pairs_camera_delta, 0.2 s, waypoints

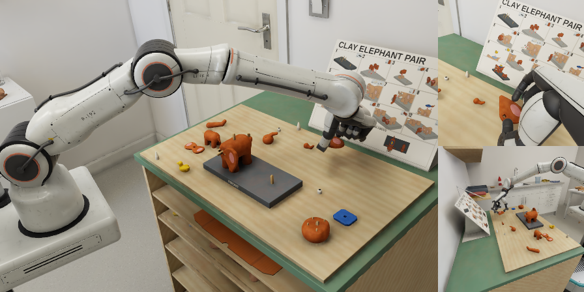R 324 -11 1210, -13 70 71, 70 -44 56, 29, tips 23 32 155, 24 101 157, 9 64 90, -15 60 80, -31 59 73. Base. Camera 730, -11 -85 -52

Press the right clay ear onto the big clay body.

position x=+1 y=+1 z=-1 grip=-15 thumb thumb_x=+1 thumb_y=+9 thumb_z=-3 index index_x=+1 index_y=-9 index_z=-3 middle middle_x=+0 middle_y=+0 middle_z=+1 ring ring_x=+0 ring_y=+0 ring_z=+0 little little_x=+1 little_y=+0 little_z=+0 | base forward=-1 left=+4 turn_left=+0.0
